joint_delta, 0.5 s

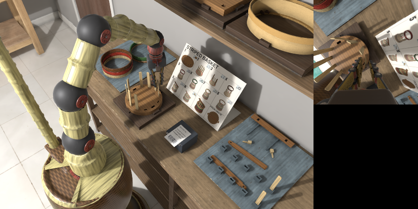R joints -10 10 25 96 -1 47 -43, 571 95 172, 2 -1 -100, 81 -59 2, 22. Torso joints 205. Base. Camera -149 -652 1223, 44 47 -77, 70 -71 -3

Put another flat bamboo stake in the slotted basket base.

R526468480505501547462500
